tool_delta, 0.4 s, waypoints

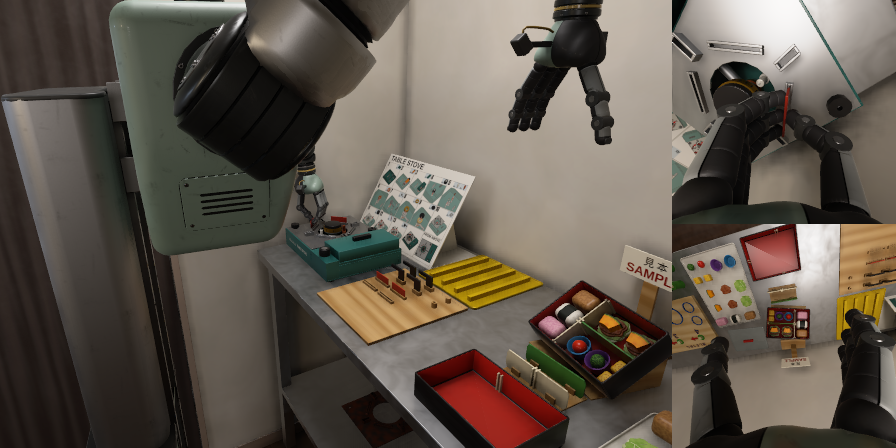R 335 98 671, 0 100 0, -34 0 94, 126, tips 0 -75 145, 23 74 147, 0 74 147, -23 74 147. L -84 473 1356, 11 99 -5, -94 12 31, 0, tips 0 10 144, 23 -6 146, 0 -6 146, -23 -6 146. Base. Camera 1432, -1 34 94, 100 3 0

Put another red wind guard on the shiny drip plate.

R500500500i500500500m500500500r500500500 L500501508500500500501t500487494i500507497m500507497r500506497 B500500500
